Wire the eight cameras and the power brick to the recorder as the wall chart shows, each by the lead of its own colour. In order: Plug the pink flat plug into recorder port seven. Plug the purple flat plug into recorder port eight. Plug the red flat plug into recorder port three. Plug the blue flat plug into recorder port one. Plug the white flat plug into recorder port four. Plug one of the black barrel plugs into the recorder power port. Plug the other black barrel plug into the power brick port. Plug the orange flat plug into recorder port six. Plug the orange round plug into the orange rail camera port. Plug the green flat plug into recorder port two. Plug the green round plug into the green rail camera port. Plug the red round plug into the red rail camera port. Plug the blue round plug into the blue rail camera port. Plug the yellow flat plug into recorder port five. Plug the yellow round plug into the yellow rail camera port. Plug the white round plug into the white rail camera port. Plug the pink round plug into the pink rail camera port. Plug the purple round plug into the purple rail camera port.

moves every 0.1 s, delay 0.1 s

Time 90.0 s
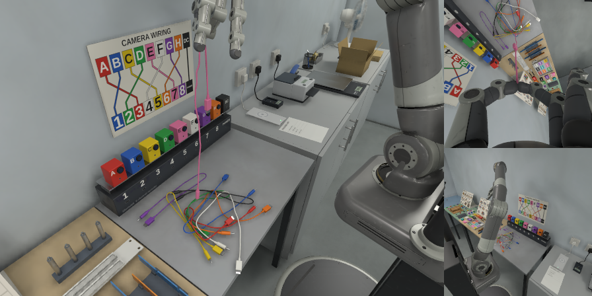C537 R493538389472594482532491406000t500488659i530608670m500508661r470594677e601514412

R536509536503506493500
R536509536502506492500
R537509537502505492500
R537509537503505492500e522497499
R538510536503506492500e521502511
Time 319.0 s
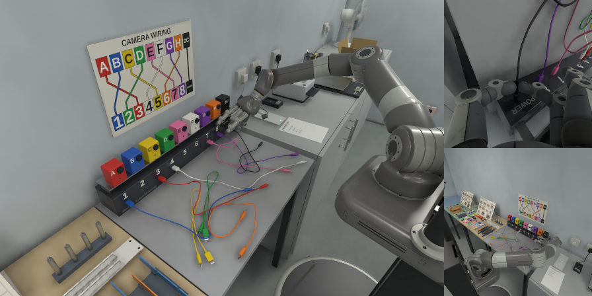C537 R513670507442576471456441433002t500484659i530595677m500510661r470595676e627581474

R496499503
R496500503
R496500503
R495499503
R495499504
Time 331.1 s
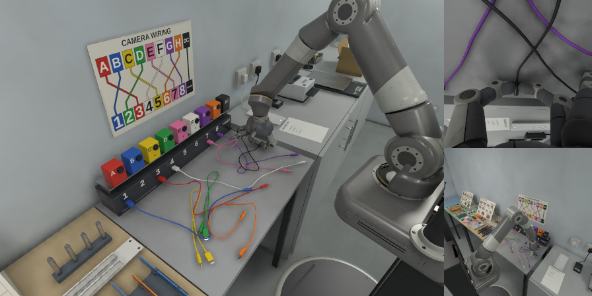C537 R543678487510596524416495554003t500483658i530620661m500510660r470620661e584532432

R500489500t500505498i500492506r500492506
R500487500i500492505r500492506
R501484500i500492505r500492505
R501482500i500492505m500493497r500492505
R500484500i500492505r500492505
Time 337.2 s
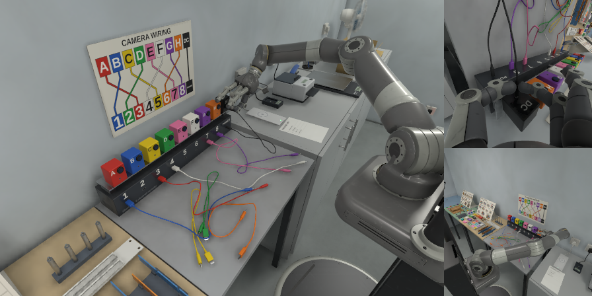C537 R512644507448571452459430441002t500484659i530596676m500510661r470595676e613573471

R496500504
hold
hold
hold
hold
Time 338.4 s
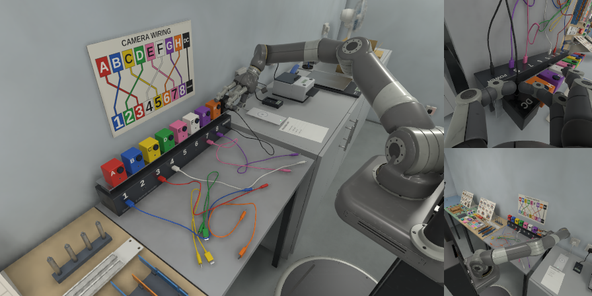C537 R511644508448571452459430441002t500485659i530595676m500510661r470595676e612574471

Rt500497500i500501500m500502500r500501500
Rt500496500m500504500
Rt500495500m500505500
Rt500495500i500514492m500507500r500514492
Rt500497499i500518489m500505499r500517490
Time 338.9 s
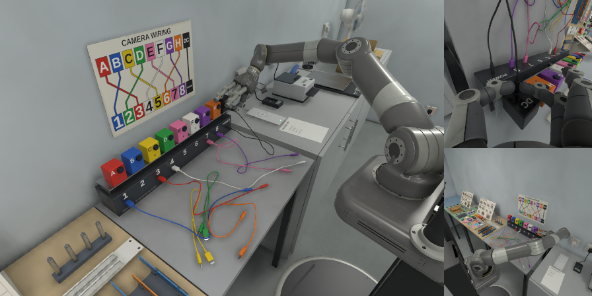C537 R511644509448571452459430441012t500480659i530598675m500515661r470597675e612574471

Ri500519488r500517490
Rt500500499i500517488r500516489
R501500499i500512491r500513490
R505500495497502504500i500508494r500510492
R509499492495504507500i500504497
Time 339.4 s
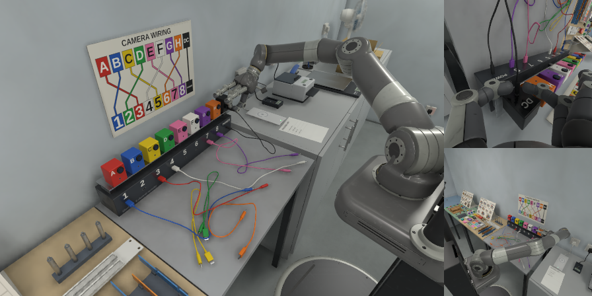C537 R511644508448570452459430442016t500479657i530622660m500518660r470620661e615574471

R509500492496503506500
R504503493
R500503495
hold
hold
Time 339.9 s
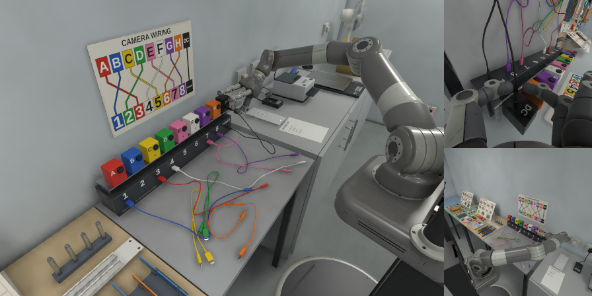C537 R514645505442564451462425446016t500479657i530624657m500518660r470624657e622573472

Rt500504501m500496500
Rt500505501m500495500
Rt500505500m500495500
Rt500504500m500495500
Rt500504500m500495500
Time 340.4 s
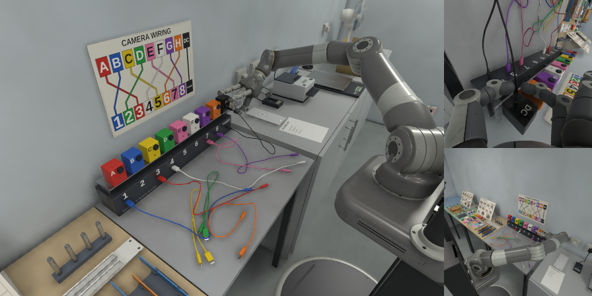C537 R514645505442564451462425446007t500483658i530624657m500514660r470624657e622574472

Rt500504500m500495500
Rt500499500m500495500
Rt500502498i500499501m500496497r500499501
Ri500498502r500498502
R500498501t500505498i500497503m500496498r500497503
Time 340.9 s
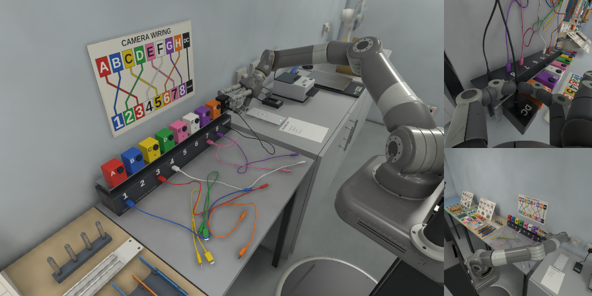C537 R514645505442564451462425447000t500485658i530624658m500508659r470624658e622574472

R500497503i500496503r500496503
Ri500496504m500495498r500496504
R498499502t500504498i500496503m500494497r500496503
R496500502t500505497i500494505m500492496r500494505
R495500503
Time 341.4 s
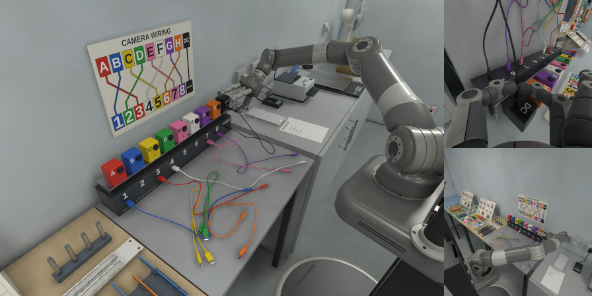C537 R513644505442564450462425447000t500486658i530618663m500509660r470618663e620574472

R495500504t500506497m500491495
R495499506t500507496i500499500m500490494r500499500
R494499506i500502498m500489494r500502498
R493500505i500501499m500488493r500501499
R493499505t500508496i500497502r500497502
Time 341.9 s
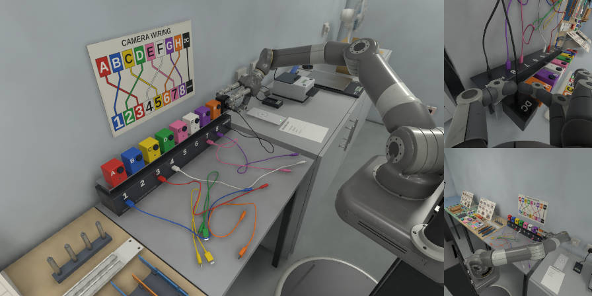C537 R512644506442564450462424447000t500486658i530615665m500509660r470615665e618575472

R492499505
Rt500509495m500486492
R492499506i500496502m500486491r500496502
hold
Rt500510494i500497502m500484490r500497502
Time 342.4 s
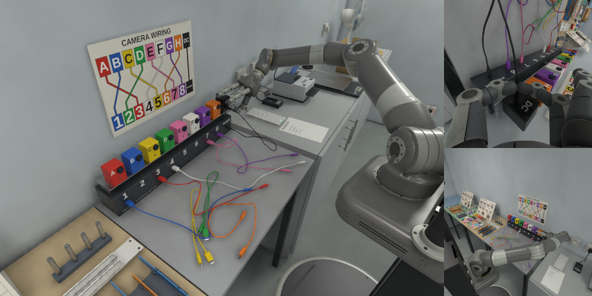C537 R512644506442564450462424447000t500486658i530610668m500508660r470610668e618576472

hold
R493499505m500485490
R496497504t500504496i500505497m500494494r500505497
R499497502t500495500i500513491m500506499r500513491
R501497501t500491501i500515488m500512500r500515488
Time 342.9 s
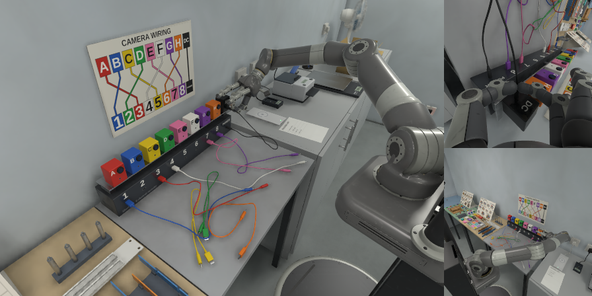C537 R513644507442564450462424447000t500486658i530610668m500509660r470610668e619575472

R503497500t500490501i500512490m500513501r500512490
R504498500t500491501m500509501
R504497501t500496500i500503497r500503497
R506493504t500500499i500503497r500503497
R509490506
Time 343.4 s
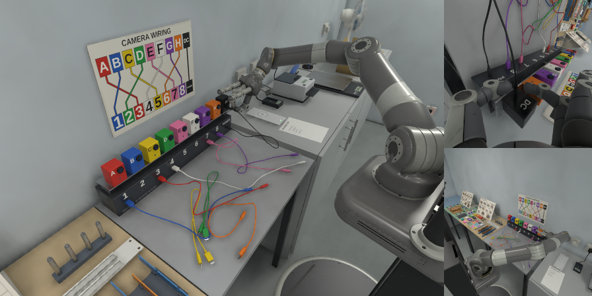C537 R514642507442564451462425446021t500476658i530620661m500521660r470620661e621573472

R512487506t500501500i500503497r500503497
R512488505i500503497r500503497
R506493503i500503497r500503497
Ri500503497r500503497
Ri500503497
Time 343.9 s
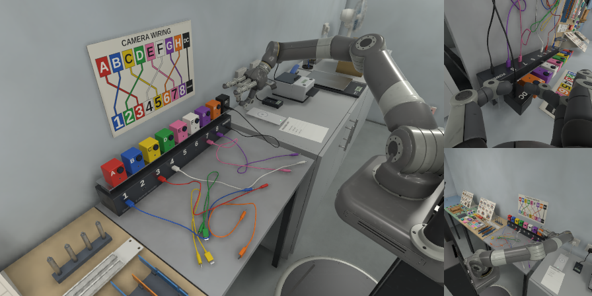C537 R519637510442564451462425446020t500477658i530617664m500521660r470617664e623571471

Ri500504496
hold
Ri500506495
R500499499i500509492m500499500r500509492
R500495499t500503498i500508494m500495498r500507494
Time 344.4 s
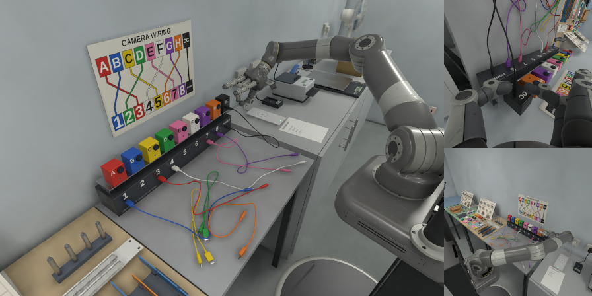C537 R519637509442564450462425447020t500477658i530617663m500521660r470616664e623571471

R500489499t500501500i500507493m500499500r500509493
R500481498t500504498i500503497m500494497r500504496
R501477491501501499500t500500501i500503497m500500501r500505495
R502480475502504498500t500503499i500498502m500495498r500499501
R502486461502506498500t500500501i500502499m500502502r500503498
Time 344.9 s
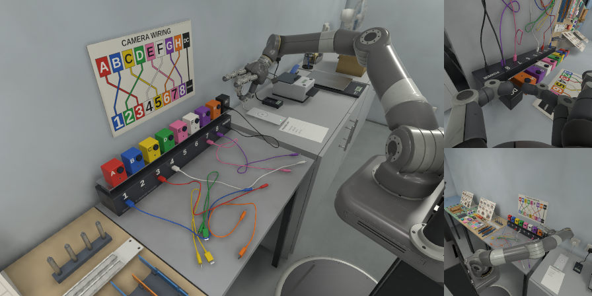C537 R519628504441566453459426446014t500479657i530623658m500517659r470623658e627561467

R502496455503508497500
R502507453503509495500
R502512451503510495500
R503514448504513494500
R503515444505515493500
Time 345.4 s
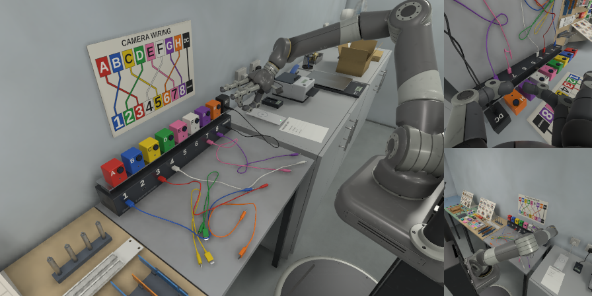C537 R520631478440574469443434452015t500480658i530625657m500518660r470624658e638539451

R503516441505515492500
R502516441504516491500e484458452
R502515444504517490500e474461449
R502515446503517490500e465464444
R501513453502514491500e465472447
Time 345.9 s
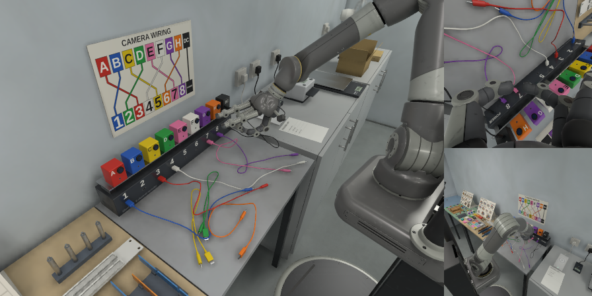C537 R522641447448585494420449470015t500480658i530625657m500518660r470624658e626516423

R501510464502511493500e473482458
R502508471501509494500e479488467
R502507472500509494500e480491470
R500507472500509494500e482493472
R500507473500508495500e484495476
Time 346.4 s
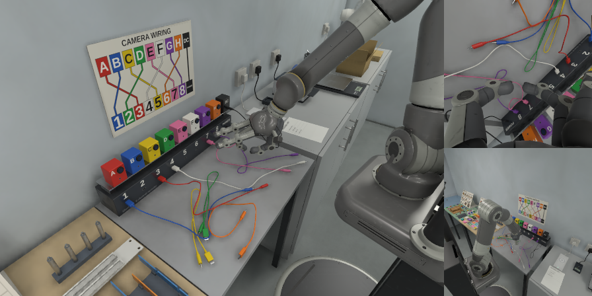C537 R523646429459591505410460486015t500480658i530625657m500518660r470624658e614510404

R501507475500507495500e487497480
R501506476500507495500e488498483
R500507475500508495500e489499486
R500507473500508495500e489500490
R501508470499509495500e489501493
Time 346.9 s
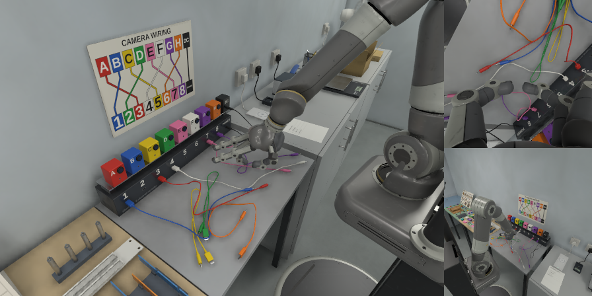C537 R523650415468594510405468499015t500480658i530625657m500518660r470624658e607509395

R501509468499510495500e487502496
R501510466499510494500
R500512460498511494500
R501514454497512493500
R501516449497512493500
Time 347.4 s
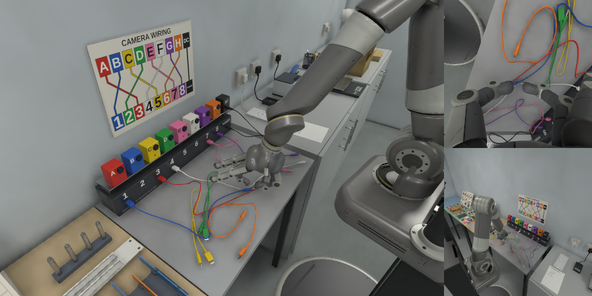C537 R524657391483598512404481522015t500480658i530625657m500518660r470624658e597511393

R501518446497511494500
R502520454498508495500
R501521469498505497500
R501518484
R501512495499501500500
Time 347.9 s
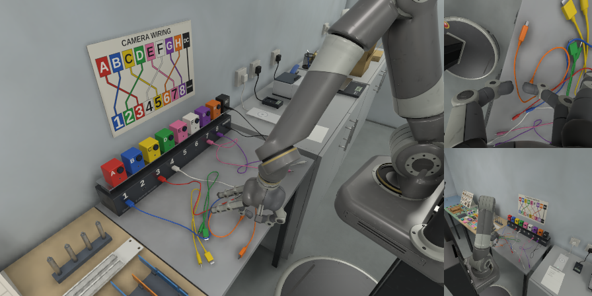C537 R525667373491599511407488533015t500480658i530625657m500518660r470624658e581517391

R501506499
R500503500
hold
hold
R500499500
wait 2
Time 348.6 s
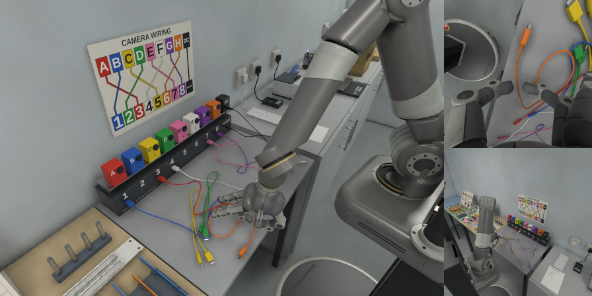C537 R525669373491599511407488534015t500480658i530625657m500518660r470624658e579517390

R500510500
R500520500
R500520500
R500514500
R501509500
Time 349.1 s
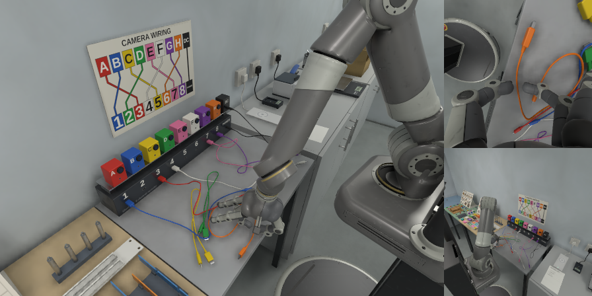C537 R525676373491599511407488534015t500480658i530625657m500518660r470624658e572521389

R500507500
R500505500
R500503500
hold
hold
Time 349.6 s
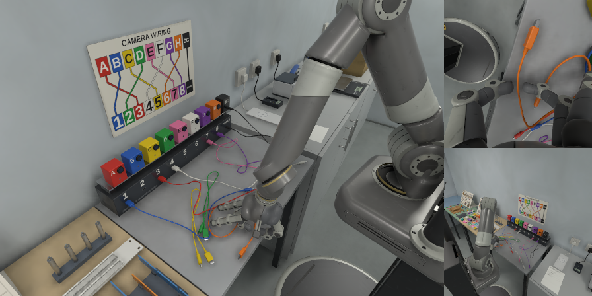C537 R525679373491599511407488534015t500480658i530625657m500518660r470624658e570523389

Rt500504500m500496500
Rt500505500m500495500
Rm500495500
Rt500504500m500495500
Rt500503500m500495500
Rt500503500m500495500
Rt500504500m500495500
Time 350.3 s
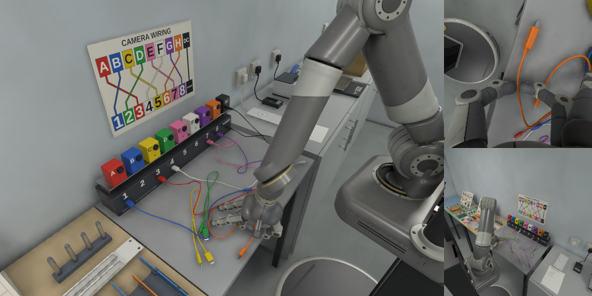C537 R525679373491599511407488534002t500485658i530625657m500511660r470624658e570523388

Rt500504500m500495500
Rt500505500m500494500
Rt500502499m500496498
Rt500506496i500497503m500490494r500498502
Rt500510493i500493506m500485490r500494505
R500501500t500511493i500493506m500484490r500490508
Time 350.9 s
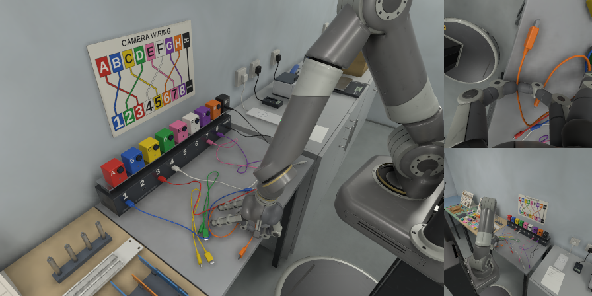C537 R525679373491599511407488534000t500488658i530622659m500508660r470622659e570523389

Rt500510494i500492506r500491507
Ri500492506r500492506
Ri500492506r500492505
Ri500492505r500492505
Ri500492505r500492505
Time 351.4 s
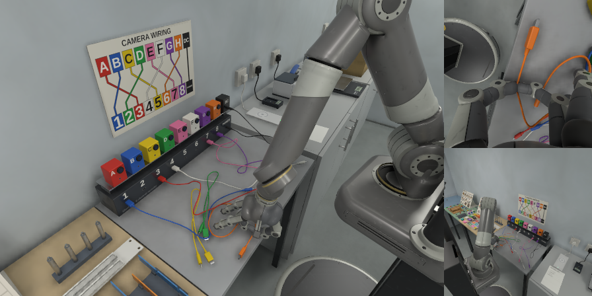C537 R525679373491599511407488534000t500489658i530611668m500507660r470608669e570523388

Ri500492505r500492505
Ri500492505r500492504
Ri500493504r500495503
R500499500i500496502r500497501
R500494500r500497501
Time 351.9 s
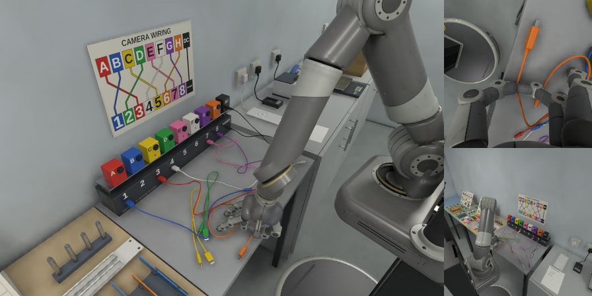C537 R525679373491599511407488534000t500489658i530601674m500507660r470600675e570523388

R500488500i500497501r500498501
R498482501500499500500r500497501
R496476501500498499500i500497501r500497501
R493471501500497499500i500497501
R490468501499496498500i500497501
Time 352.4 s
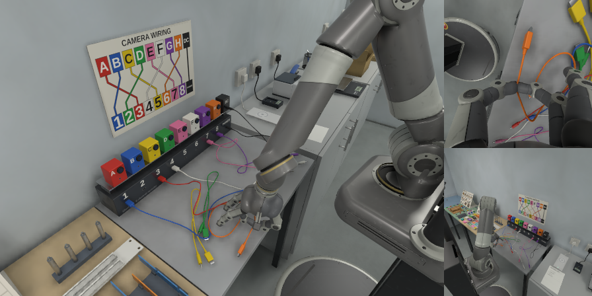C537 R523667373491599511406488531000t500489658i530597675m500507660r470595676e579517391

R488468502499495498500
R487468503500495498500
R486469504500493498500
R484470506499492498500
R483473509499491498500e507498509
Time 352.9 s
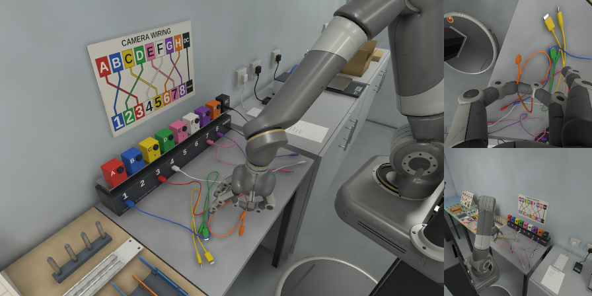C537 R516650375493599509402491520000t500489658i530595676m500507660r470594676e589514393

R482475510500490499500
R483478510500491499500
R485481509500492499500
R488486508500494500500
R492490506500496500500
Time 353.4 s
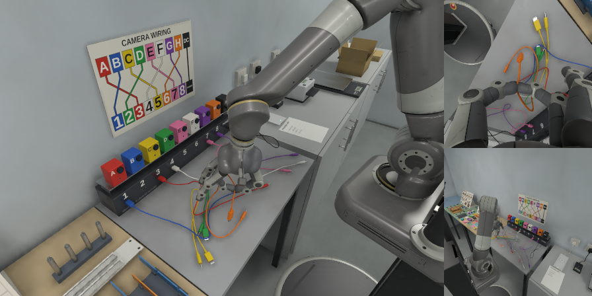C537 R507638380493599507400493504000t500489658i530595676m500507660r470594676e590513396

R496494502
hold
hold
hold
hold
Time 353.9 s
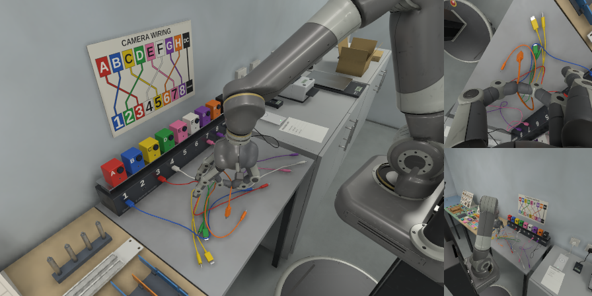C537 R506637381493600507400493502000t500489658i530595676m500507660r470594676e590513397

hold
hold
hold
hold
hold
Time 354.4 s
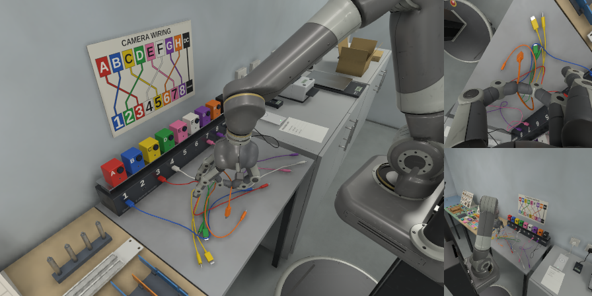C537 R506637381493599507400493502000t500489658i530595676m500507660r470594676e590513397

hold
hold
hold
hold
hold
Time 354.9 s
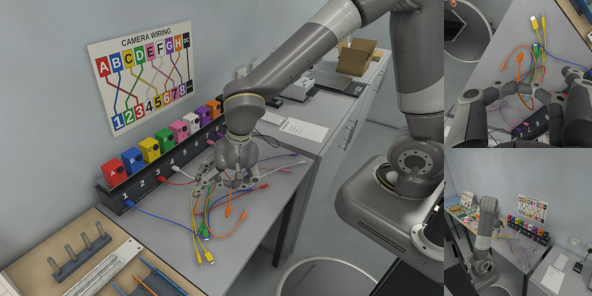C537 R506637381493599507400493502000t500489658i530595676m500507660r470594676e590513397

hold
hold
hold
hold
hold
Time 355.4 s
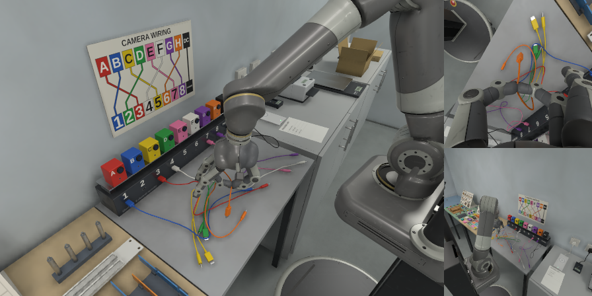C537 R506637381493599507400493502000t500489658i530595676m500507660r470594676e590513397

hold
hold
R501500501500499500500
R504501506500495500500
R509502511500490500500
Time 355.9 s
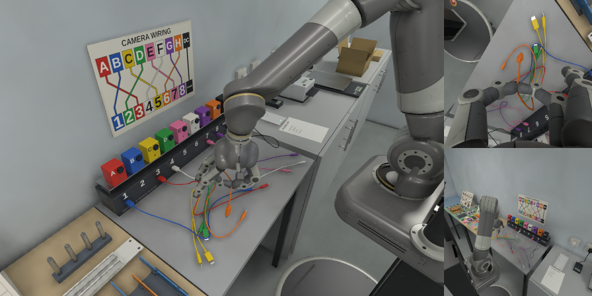C537 R507637382493599507400493498000t500489658i530595676m500507660r470594676e591513397

R513503515500486500500
R515503518500484500500
R515503519500484500500
R515504519500484500500
R515505518500484500500
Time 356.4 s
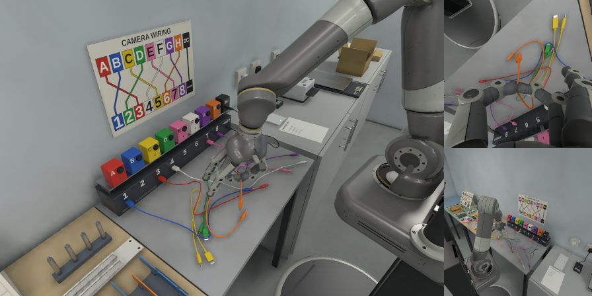C537 R514639391491599505405493469000t500489658i530595676m500507660r470594676e599511397

R515505519500483499500
R516506518500483499500
R516508519500484500500
R517510520500484500500
R518512521500483500500
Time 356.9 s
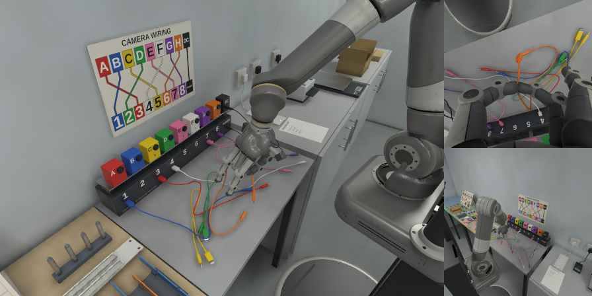C537 R523643402490599501420493440000t500489658i530595676m500507660r470594676e605510399

R518514521500484500500e508502514
R517514519499485500500
R516514518499485500500
R514513517500486501500
R512511514500489501500
